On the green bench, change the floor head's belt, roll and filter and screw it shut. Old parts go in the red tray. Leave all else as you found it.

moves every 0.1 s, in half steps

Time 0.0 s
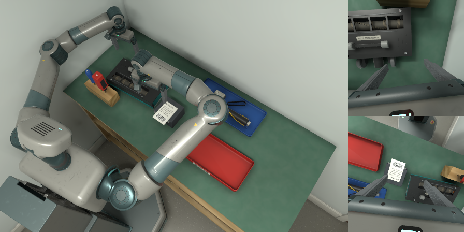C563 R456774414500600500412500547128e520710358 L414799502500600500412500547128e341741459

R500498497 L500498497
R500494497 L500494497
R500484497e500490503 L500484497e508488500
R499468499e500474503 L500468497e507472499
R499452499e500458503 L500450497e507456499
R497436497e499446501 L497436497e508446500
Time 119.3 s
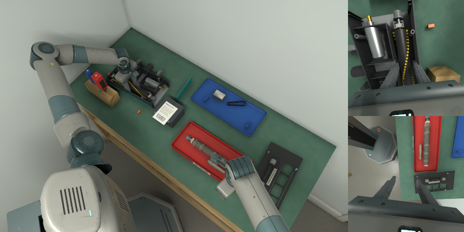C563 R535760301500600500576500565072e552674220 L420818454500600498445499416049e358704421

L500480497
L500462497e487498493
L497436500e479492487
L491416503500500500485e471486481
L467412521e466478477
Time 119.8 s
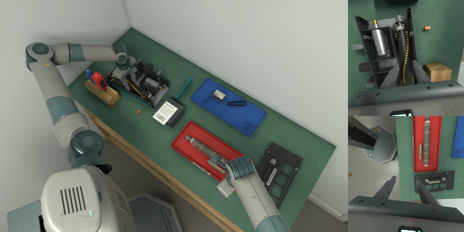C563 R535760301500600500576500565072e552674220 L420808455500600499445499416036e354702419

L437420542e462474473
L403444567e461480471
L380466583501500499500e462488473
L367486593
L369500592503500500500
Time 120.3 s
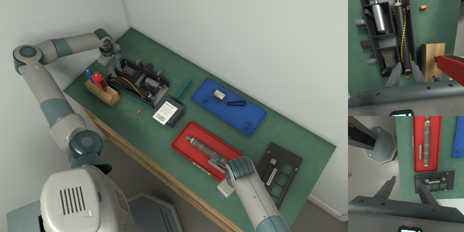C563 R535760301500600500576500565072e552674220 L400799470501600498445499416034e347698413

L383518583
L402534568
L432550547
L456556529
L479552512
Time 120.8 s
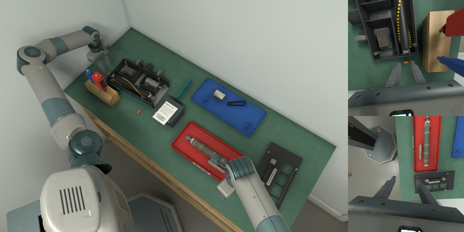C563 R535760301500600500576500565072e552674220 L384808481500600499445499416034e348701414

L490540504503500500500
L496524499
L497510497
hold
hold
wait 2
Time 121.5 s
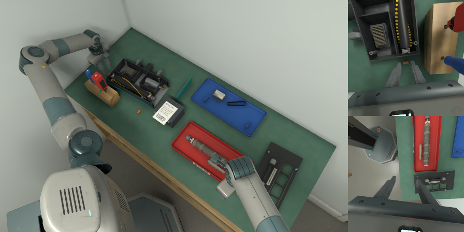C563 R535760301500600500576500565072e552674220 L383812482500600500445500416034e349702415

hold
L500496497
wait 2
L501518499500502500500
L501536501
L501548501500504500500
L500546500
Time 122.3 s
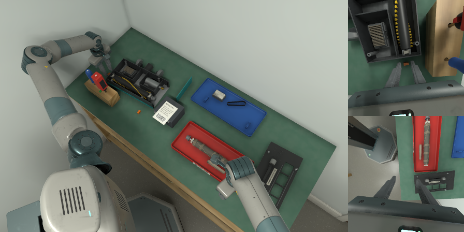C563 R535760301500600500576500565072e552674220 L383817482500600500444500417034e351704417

L499530499
L500514497501500501500
hold
hold
hold
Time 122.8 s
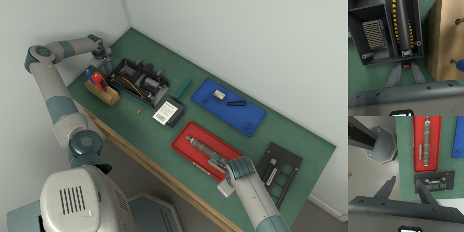C563 R535760301500600500576500565072e552674220 L383821482500600500444500417034e353705418

L499498499500500500466
hold
hold
hold
L499496496
L499484496
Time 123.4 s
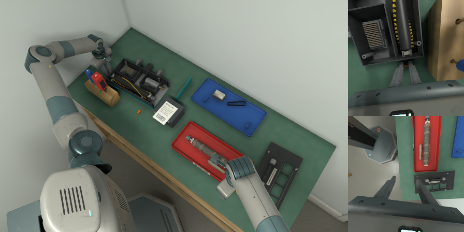C563 R535760301500600500576500565072e552674220 L383821482500600500444500417019e353705418

L500470497
L499462499
L499464499
L499476496
L500486497
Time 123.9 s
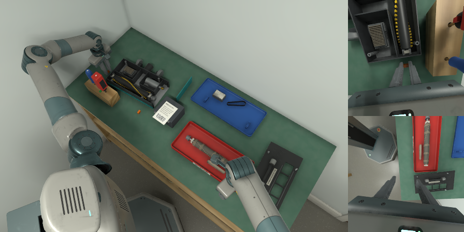C563 R535760301500600500576500565072e552674220 L383815482500600500444500417019e351703417

hold
hold
hold
L499474499e492502494
L501450496501500501500
L509424486501500510500
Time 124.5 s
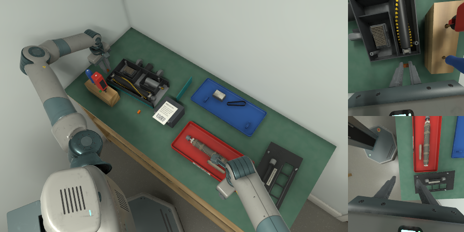C563 R535760301500600500576500565072e552674220 L383811482499600500444500417019e349703416

L522412473501498518500
L536430459502498531500
L544456451505498540500
L542488454505498537500
L530504465504498527500
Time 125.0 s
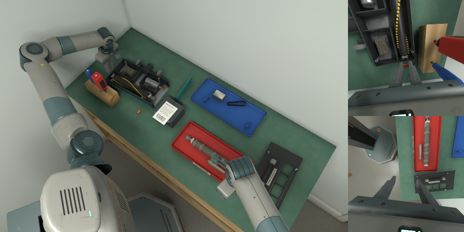C563 R535760301500600500576500565072e552674220 L391801474478597503446490417019e351698416

L514508480501498516500
hold
L500500494
hold
hold
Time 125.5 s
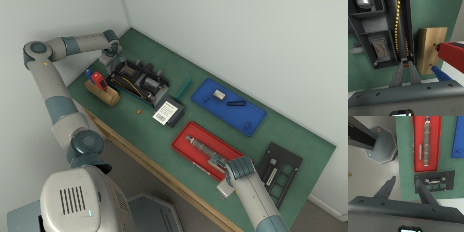C563 R535760301500600500576500565072e552674220 L392802473473596503447488416019e354699418

hold
L501504496
L501510496
L501518496501502499500
L501522496
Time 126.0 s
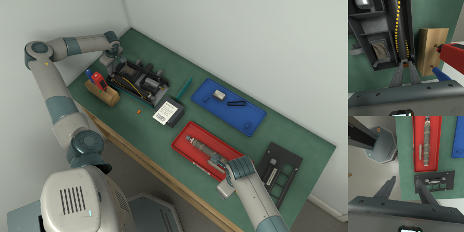C563 R535760301500600500576500565072e552674220 L392804473474596503447488416019e355700419

L500524497
L500520497
L499518499
L499516499
L501512501
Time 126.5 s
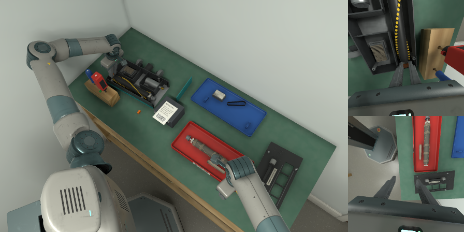C563 R535760301500600500576500565072e552674220 L393809473474596503446488417019e356701419

L504506504
L506500503
L506500500
L506500497
L507500496500500497500
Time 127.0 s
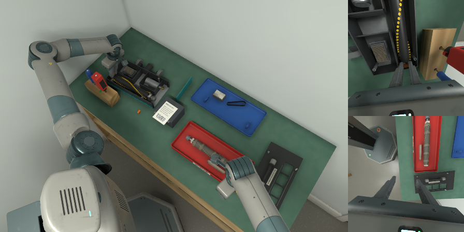C563 R535760301500600500576500565072e552674220 L393809473473596503446488416019e357702420

L507500496499500484500
L503500497496500470500
L503500497495500458500e454486470
L500500497495500455500
L499500499498500466500
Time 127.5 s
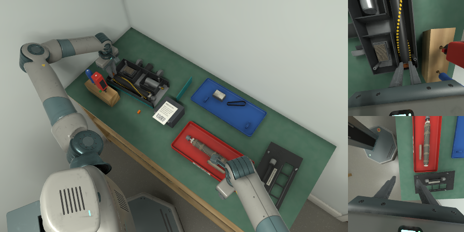C563 R535760301500600500576500565072e552674220 L393810473495600500445497417019e351699416

L497502497
hold
hold
hold
hold
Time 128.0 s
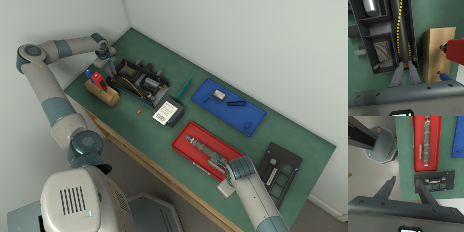C563 R535760301500600500576500565072e552674220 L393810473500600500445500417019e348699414

L500498497500500500511
hold
hold
hold
L499494496
L499476496
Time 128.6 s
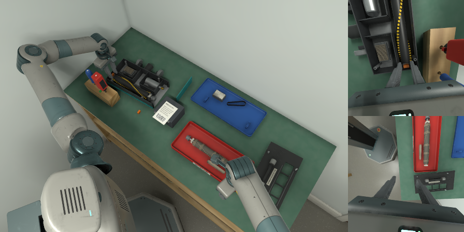C563 R535760301500600500576500565072e552674220 L393810473500600500445500417030e348699414

L506456492501500499504
L533438476
L566432458
L601446435e508498506
L625466417e522508517
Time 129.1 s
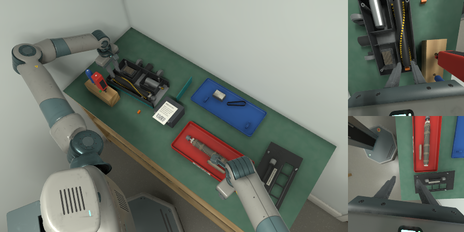C563 R535760301500600500576500565072e552674220 L401800468500600501445501417034e347696413

L631484397e527516522
L623494380
L601496360
L580498344
L557506335
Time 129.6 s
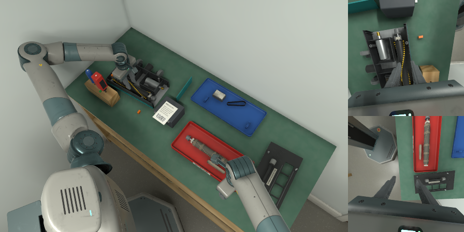C563 R535760301500600500576500565072e552674220 L425799444500600501445501417034e351697416

L540518338e515512510
L527544365
L520564400
L509568441
L505556470
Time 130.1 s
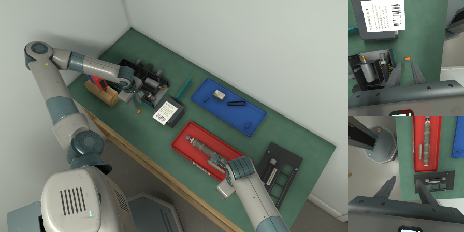C563 R535760301500600500576500565072e552674220 L431807419500600501445501417034e355701419

L499534487
hold
L499504496
hold
hold
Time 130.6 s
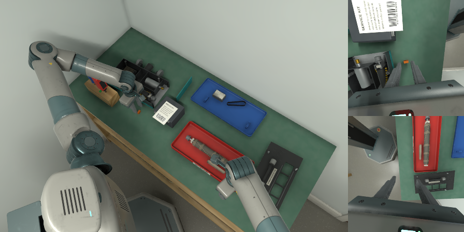C563 R535760301500600500576500565072e552674220 L431812418500600500445501417034e357702420

hold
L499518499499498501500
L499538499
L497550497
L499548499
L500532497
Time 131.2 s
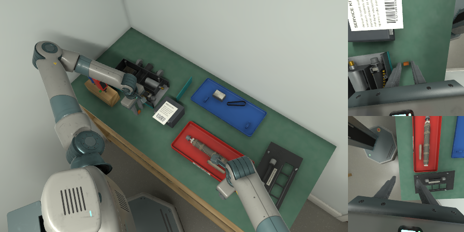C563 R535760301500600500576500565072e552674220 L431819418500600500446499416034e360704422

hold
hold
hold
hold
L500498497500500500466
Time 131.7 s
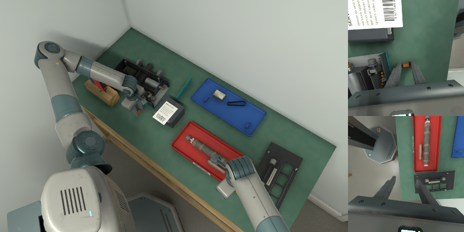C563 R535760301500600500576500565072e552674220 L431821418500600500446500416031e361705423

hold
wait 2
L499490499
L499476499
L499466499
L497464497
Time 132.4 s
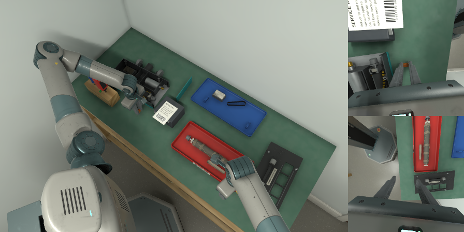C563 R535760301500600500576500565072e552674220 L431819418500600500446500416019e360704422

L497470497
hold
L500490497
hold
hold
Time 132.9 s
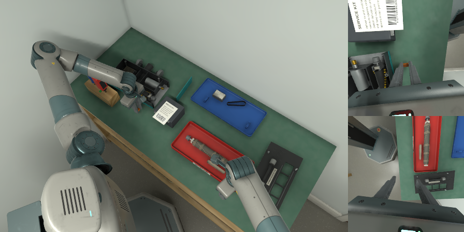C563 R535760301500600500576500565072e552674220 L431815418500600499446499416019e359703421

L499480499
L500458500
L510432510500500494500
L522418526499500487500e465484478
L545426554497500477500
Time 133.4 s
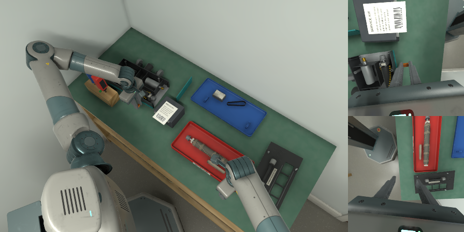C563 R535760301500600500576500565072e552674220 L433805420503600499446501416019e356700419

L561446577498500469500
L568470587496500465500
L564488583498500466500
L550500563499500473500
L532508541502500482500
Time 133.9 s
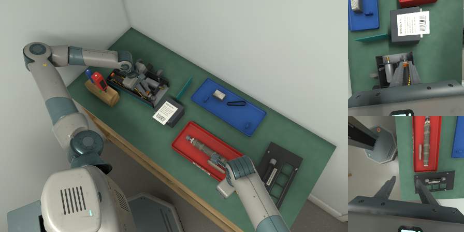C563 R535760301500600500576500565072e552674220 L445801436524597496447510416019e353701418

L517508520502500490500
hold
hold
hold
hold
L497510497
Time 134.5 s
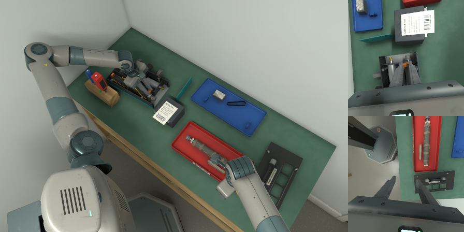C563 R535760301500600500576500565072e552674220 L447802438527596497447512416019e354701418

L499522496
L499530496
L499530496
L497526497
L497520497
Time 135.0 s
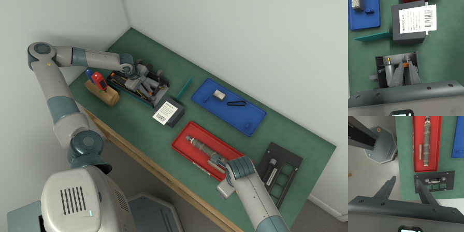C563 R535760301500600500576500565072e552674220 L447808438527596497447512416019e356702420

L496512493500502500500
L494506491
L494500491
L492500494
L490500496
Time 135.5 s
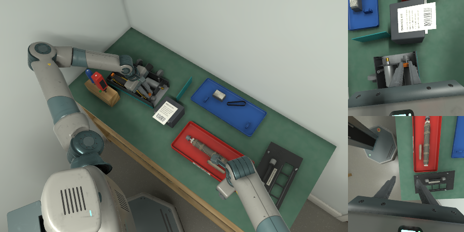C563 R535760301500600500576500565072e552674220 L446809437527596497446513417019e356702420

L489500497499500504500
L492500497500500517500
L494502494502500531500
L497502494505500542500
L499504496505500545500
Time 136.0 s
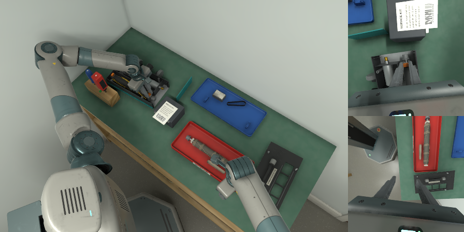C563 R535760301500600500576500565072e552674220 L446809438512599499445506417019e361705422

L501504496502498534500
L501504496
hold
L500498497
hold
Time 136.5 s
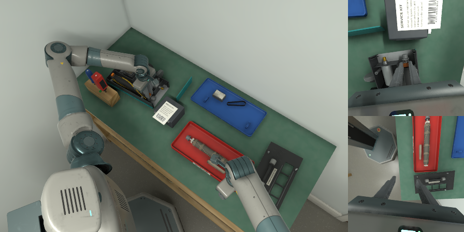C563 R535760301500600500576500565072e552674220 L446810438501600500445500416019e368710426

hold
hold
L500498497500502500511
hold
hold
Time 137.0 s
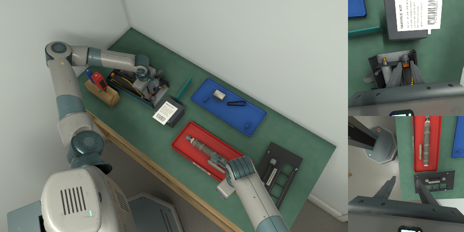C563 R535760301500600500576500565072e552674220 L447810437500600500445500417030e368710426

hold
L499486499
L497464497
L503430494
L513394490500502500500
L537374478500506500500
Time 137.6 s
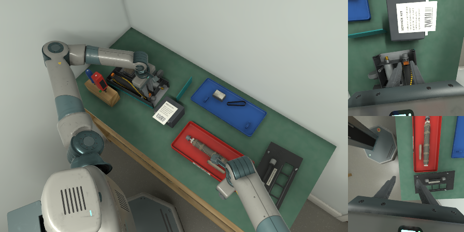C563 R535760301500600500576500565072e552674220 L447802437500600500444500417030e366708425

L571374461500514500500
L604394443500520500500
L631420431501524501500
L647448424501528501500e651560543
L655470418500530500500e674556535
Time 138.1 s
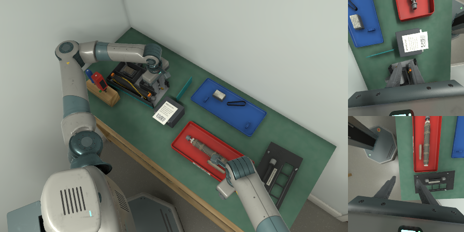C563 R535760301500600500576500565072e552674220 L467782427500600500434500425030e382715431

L658484416500530500500e675550525
L657492414500530500500e682544512
L657496414500530500500
L658496416500530500500
L658496416501530499500
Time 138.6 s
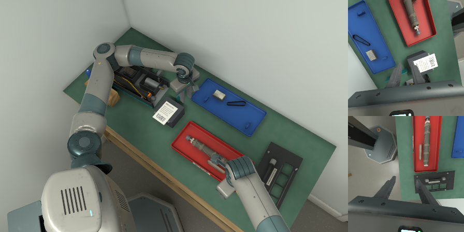C563 R535760301500600500576500565072e552674220 L499781411499600500420499440030e418724433

L657498414501530499500
L657498414501530499500
L657498414501530499500
L658498416500530497500e665500431
L658496416500530497500e658498421
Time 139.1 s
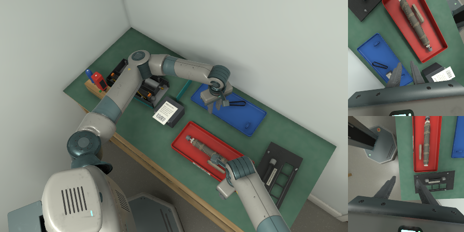C563 R535760301500600500576500565072e552674220 L531781395499600500409499458030e453728424

L658496416500530497500e655492410
L657496417501530499500e650490399
L647498421501528499500
L631498428501524499500
L605498442501520496500
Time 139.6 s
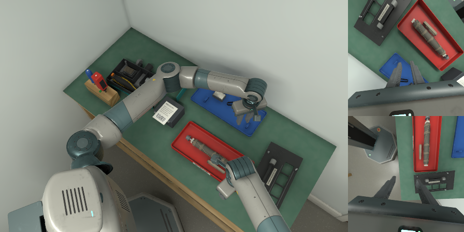C563 R535760301500600500576500565072e552674220 L562781379498600500403498477030e482725404

L577496458501514496500
L548498475500510497500
hold
hold
hold
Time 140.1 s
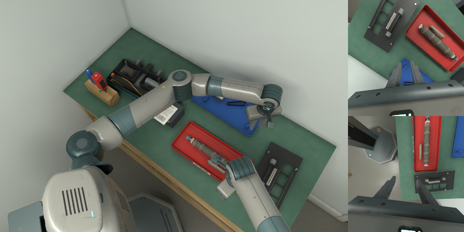C563 R535760301500600500576500565072e552674220 L572780373499600500401499484030e491724395

hold
hold
hold
hold
L496498499
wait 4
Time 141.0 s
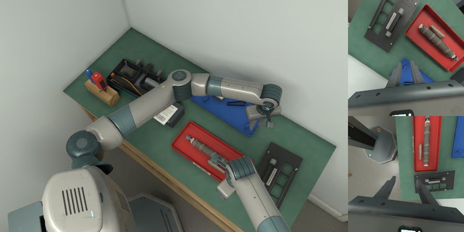C563 R535760301500600500576500565072e552674220 L572781373500600500401500484030e491724396

B500501504
B500503513
B500505523
B500506532
B500508541
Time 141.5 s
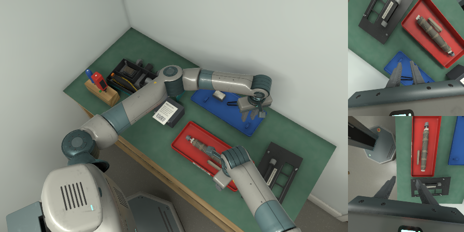C563 R531760312500600500571500571072e554674230 L563781387500600500403500477030e482724401

B499510549
B499512557
B499513564
B499514570
B499515574
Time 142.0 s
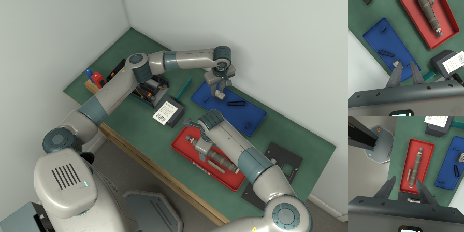C563 R514760343500600500553500585072e555674266 L528781423500600500411500455030e448724418

B499516578
B499516582
B498517584
B498517584
B498517583
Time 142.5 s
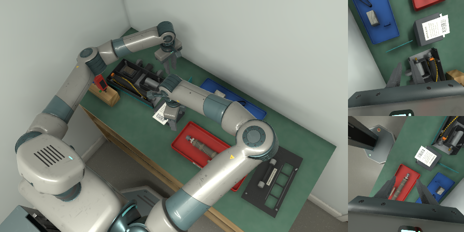C563 R482760377500600500525500597072e544674315 L471781458500600499428500431030e397724429

B499516582
B499516579
B499515575
B499514570
B499513564
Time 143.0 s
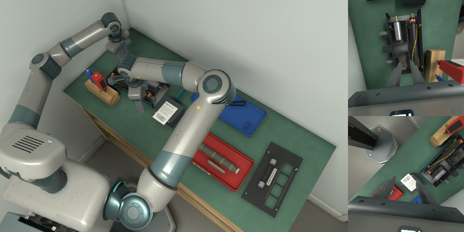C563 R444760398500600500498500600072e521674357 L412781473500600499450500414030e347724425

B499512558
B499510550
B500508542
B500506533
B500505524
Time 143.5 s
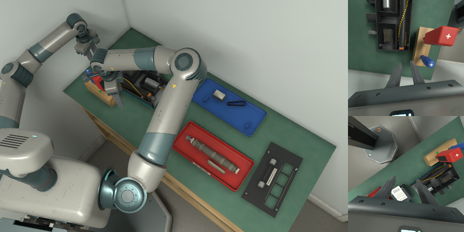C563 R421760405500600500482500598072e501674378 L377781474500600500464500407030e318724415

B500503514
hold
hold
hold
hold
